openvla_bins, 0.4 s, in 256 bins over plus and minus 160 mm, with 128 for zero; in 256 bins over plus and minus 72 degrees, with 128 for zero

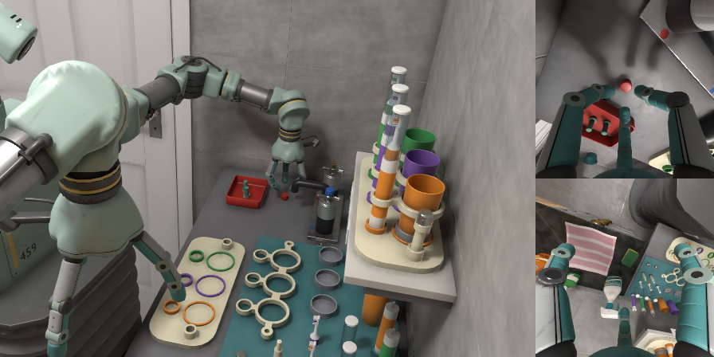R -187 136 598, -7 84 53, 37 -47 80, 142, tips 0 -82 147, 71 41 147, -71 41 147. L 49 15 1467, -7 84 53, 85 33 -42, 33, tips 0 25 147, 21 -12 146, -21 -12 146. Base. Camera 841, 7 -84 -53

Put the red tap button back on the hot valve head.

128 128 128 128 128 128 255 128 128 128 128 128 128 128 128 128 128 149 140 128 128 128 58 128 125 128 127 129 128 129 129 128 128 128 128
